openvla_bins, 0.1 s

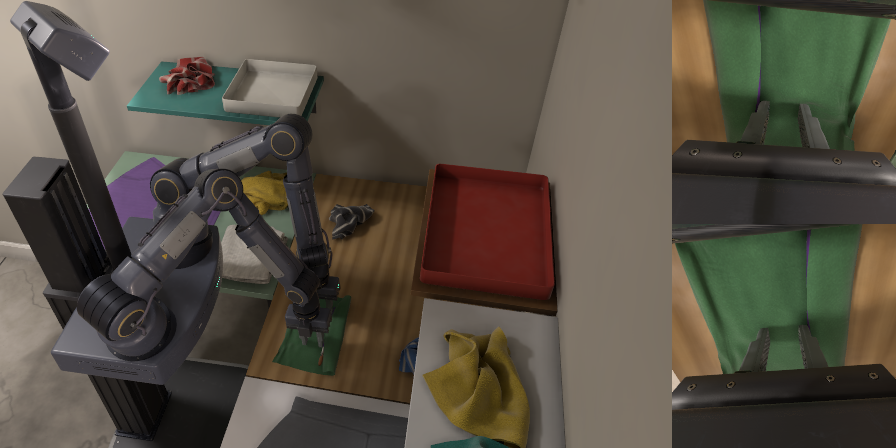R -62 312 1671, 9 72 68, 97 8 -22, 34. L -39 238 1746, 9 72 68, -97 -9 22, 33. Base. Camera 2154, -2 -71 -70

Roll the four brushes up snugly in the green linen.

128 128 128 128 128 128 85 129 128 128 129 127 129 84 128 128 128
